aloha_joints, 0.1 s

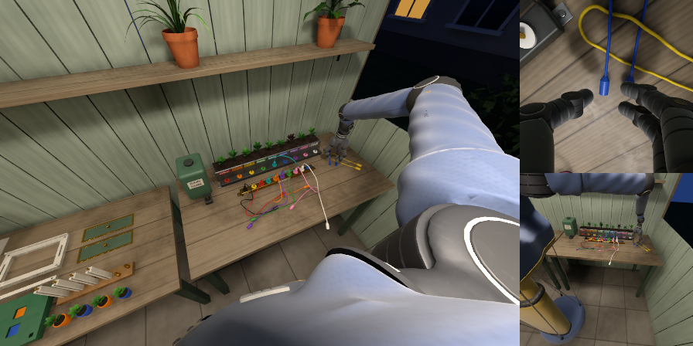R joints 89 59 -134 57 -51 21 -136, 730 -847 905, -1 -1 -100, -62 -79 1, 35, tips 0 -29 176, 15 28 178, -15 28 178. Torso joints 923. Base. Camera 129 -42 1736, 61 -26 -75, -40 -92 0
[1.562, 1.025, -2.339, 0.990, -0.890, 0.375, -2.369, 0.23, 0.000, -0.029, 0.176, 0.015, 0.028, 0.178, -0.015, 0.028, 0.178, 0.923, 0.000, 0.000, 0.000]

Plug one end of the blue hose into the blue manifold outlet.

[1.555, 1.021, -2.337, 0.985, -0.886, 0.376, -2.366, 0.23, 0.000, -0.030, 0.176, 0.015, 0.028, 0.178, -0.015, 0.029, 0.178, 0.923, 0.000, 0.000, 0.000]
